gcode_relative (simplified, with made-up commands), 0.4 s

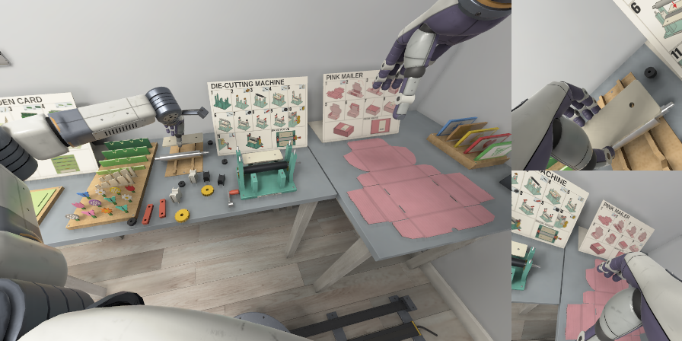R 480 -137 405, 0 0 -100, 100 0 0, 96, tips 15 -12 123, 21 106 124, 4 106 125, -13 107 122, -28 104 102. L 612 433 123, -3 19 -98, -90 -43 -5, 49, tips 15 -16 124, 21 -80 125, 4 -80 125, -13 -75 121, -28 -76 109. Base. Camera 128 19 538, 67 16 -72, 23 -97 0

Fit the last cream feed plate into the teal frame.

T2 G91 G1 X-49.5 Y-85.8 Z44.9 A0.5 B-1.9 C0.0 S34.2
